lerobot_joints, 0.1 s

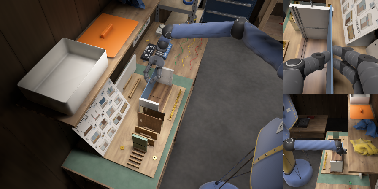R joints 74 53 -84 75 -62 34 113, 863 -338 203, 2 71 -70, 100 2 5, 0, tips 0 -10 176, 15 10 178, -15 10 177. Torso joints 902. Base. Camera 467 570 1332, 28 -54 -79, -90 -44 -1
{"j1.pos": 74.2, "j2.pos": 53.2, "j3.pos": -83.6, "j4.pos": 75.0, "j5.pos": -62.3, "j6.pos": 33.7, "j7.pos": 112.7, "grip.pos": 0, "thumb_x.pos": 0.0, "thumb_y.pos": -10.3, "thumb_z.pos": 175.6, "index_x.pos": 15.2, "index_y.pos": 9.8, "index_z.pos": 177.5, "middle_x.pos": -15.2, "middle_y.pos": 9.6, "middle_z.pos": 177.5, "t1.pos": 901.9, "forward.pos": 0.0, "left.pos": 0.0, "turn_left.pos": 0.0}

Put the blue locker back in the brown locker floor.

{"j1.pos": 73.9, "j2.pos": 53.1, "j3.pos": -83.6, "j4.pos": 74.7, "j5.pos": -62.1, "j6.pos": 33.6, "j7.pos": 112.5, "grip.pos": 0, "thumb_x.pos": 0.0, "thumb_y.pos": 14.1, "thumb_z.pos": 162.2, "index_x.pos": 15.2, "index_y.pos": -10.4, "index_z.pos": 167.4, "middle_x.pos": -15.2, "middle_y.pos": -10.4, "middle_z.pos": 167.4, "t1.pos": 902.0, "forward.pos": 0.0, "left.pos": 0.0, "turn_left.pos": 0.0}
